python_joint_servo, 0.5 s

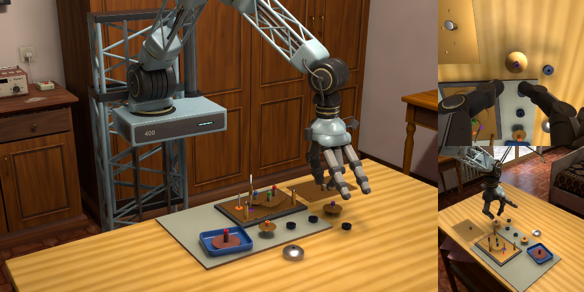R joints -5 37 18 93 -14 51 29, 749 218 102, 3 1 -100, 100 -1 3, 21, tips 0 -23 176, 30 124 157, 0 21 178, -30 123 159. Torso joints 469. Camera 1800 -636 699, -83 43 -35, 46 89 -1
arm.servo_j([-0.089, 0.638, 0.311, 1.622, -0.243, 0.885, 0.504])
arm.gripper.move(0.021)
arm.move_thumb(0.000, -0.023, 0.176)
arm.move_index(0.030, 0.124, 0.157)
arm.move_middle(0.000, 0.021, 0.178)
arm.move_ring(-0.030, 0.123, 0.159)
torso.move(0.469)

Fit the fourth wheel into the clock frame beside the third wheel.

arm.servo_j([-0.138, 0.710, 0.281, 1.573, -0.251, 0.860, 0.574])
arm.gripper.move(0.022)
arm.move_ring(-0.030, 0.125, 0.157)
